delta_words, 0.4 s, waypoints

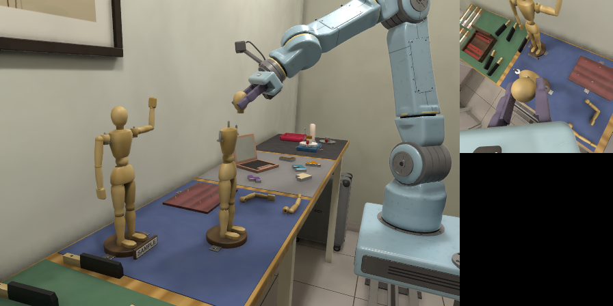R 21 70 785, -74 64 -20, -26 0 97, 31. Base. Camera 1223, 0 24 97, 100 -2 0

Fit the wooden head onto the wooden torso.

R right 2 near 4 ccw 1 close 31 B500500500
